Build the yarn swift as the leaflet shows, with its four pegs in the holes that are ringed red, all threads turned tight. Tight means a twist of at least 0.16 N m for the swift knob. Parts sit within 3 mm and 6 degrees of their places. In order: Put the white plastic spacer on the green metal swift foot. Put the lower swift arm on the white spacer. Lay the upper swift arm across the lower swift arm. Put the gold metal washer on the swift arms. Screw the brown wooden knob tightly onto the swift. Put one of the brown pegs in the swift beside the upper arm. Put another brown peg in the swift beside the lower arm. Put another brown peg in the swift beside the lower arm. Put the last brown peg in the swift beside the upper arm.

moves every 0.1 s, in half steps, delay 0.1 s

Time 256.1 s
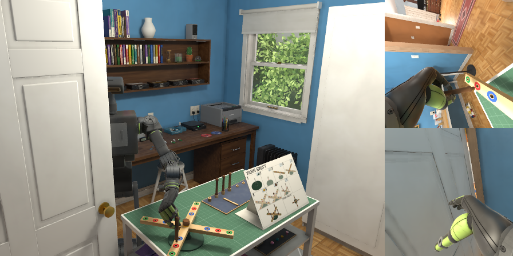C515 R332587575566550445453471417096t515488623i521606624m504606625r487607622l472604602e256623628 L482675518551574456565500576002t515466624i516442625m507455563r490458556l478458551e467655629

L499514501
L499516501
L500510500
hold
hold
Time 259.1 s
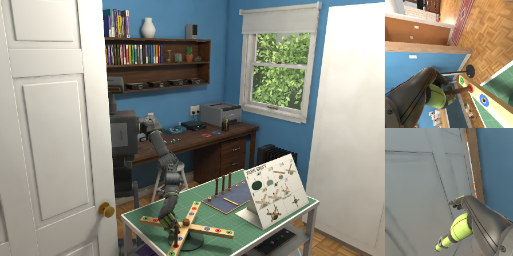C515 R332587575566550445453471417096t515488623i521606624m504606625r487607622l472604602e256623628 L482683517551574456565500576002t516466624i516442625m507455563r490457556l478458551e465656629

hold
L500500503t502491497i501508498
Lt500497499i500503499
L499498504t500501500i500499500
L496494507t500504500i500497499
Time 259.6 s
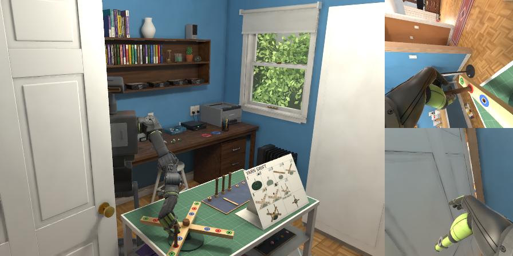C515 R332587575566550445453471417096t515488623i521606624m504606625r487607622l472604602e256623628 L481683517551574456565500576004t516467624i516441626m507455563r490457556l478458551e465657629

L486478517t500505500i500495500
L476462530t500517500i499483500m500502503r500501502l500502503
L481460551500498500500t499514500m500502505r500502506l501503505
L494468569500496500500i499489500m500501509r500501504l500501503
L514484586501494501500m500500506r500501503l501501505e532542553
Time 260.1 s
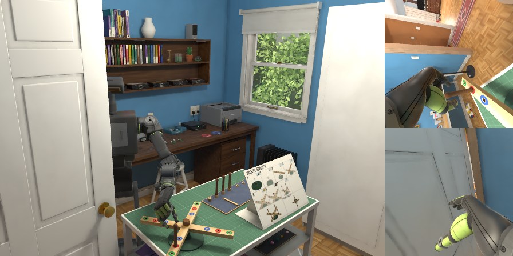C515 R332587575567550445453471417096t515488623i521606624m504606625r487607622l472604602e256623628 L477676525552573456564500576025t515482625i515425626m507457567r490459560l478460554e468661634

L531500597501494501500m500499505r500500502e537544567
L539510603501494501500m499499503l501501504e540540576
L541510604501494501500r500500502
L541510604501494501500t500499500m500500501r500500502
L539510603501492501500r500500502l500500501
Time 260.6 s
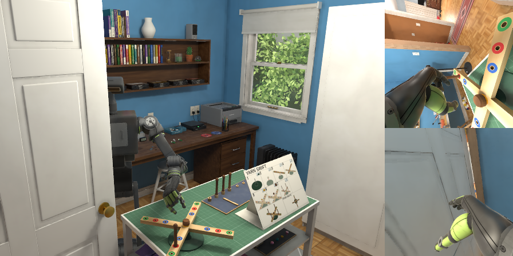C515 R333586575567550445453471417096t515488623i521606624m504606625r487607622l472604602e256623628 L486675554554574459560501580028t515483624i515424626m506456574r490459564l479461559e480674658

L539510603500492500500r500500502
L539510603500492500500
L538510604501494501500
L539510603503494500500r500501501e524500593
L539510603503492500500e517498595
